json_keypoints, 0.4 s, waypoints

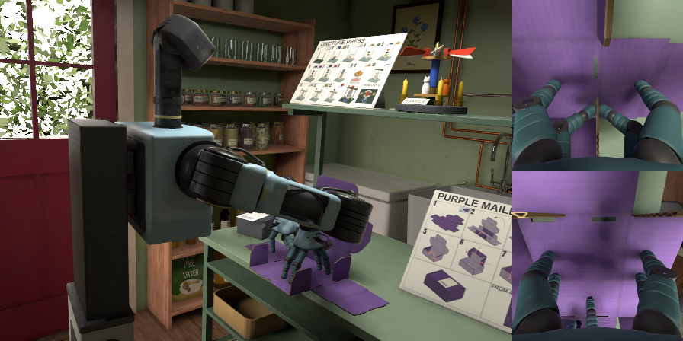R 453 -36 15, 0 0 -100, -100 -3 0, 112, tips 19 -66 131, 19 66 131, -19 66 131, -19 -66 131. L 480 96 19, 16 0 -99, -3 100 0, 101, tips 19 58 131, 19 -59 131, -19 -6 126, -19 7 126. Base. Camera -263 -915 518, 51 84 -18, 86 -51 4
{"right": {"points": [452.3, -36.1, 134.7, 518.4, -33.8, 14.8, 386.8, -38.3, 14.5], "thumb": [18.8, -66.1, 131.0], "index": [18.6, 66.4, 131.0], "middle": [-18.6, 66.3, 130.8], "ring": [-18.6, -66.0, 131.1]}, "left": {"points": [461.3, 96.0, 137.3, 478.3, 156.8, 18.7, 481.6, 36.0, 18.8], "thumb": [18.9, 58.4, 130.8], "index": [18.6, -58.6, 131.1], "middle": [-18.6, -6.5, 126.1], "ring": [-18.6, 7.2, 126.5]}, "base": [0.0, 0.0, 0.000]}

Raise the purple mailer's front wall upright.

{"right": {"points": [427.2, -39.4, 164.1, 503.7, -37.9, 51.0, 374.1, -41.2, 38.3], "thumb": [19.3, -63.0, 131.9], "index": [18.6, 61.6, 133.0], "middle": [-18.6, 63.6, 132.2], "ring": [-18.6, -64.6, 131.3]}, "left": {"points": [462.7, 95.7, 127.5, 478.3, 157.8, 8.9, 481.5, 35.0, 8.6], "thumb": [17.8, 59.5, 131.8], "index": [18.6, -59.6, 131.1], "middle": [-18.6, 5.7, 119.5], "ring": [-18.6, -5.0, 120.5]}, "base": [0.9, 0.1, 0.000]}
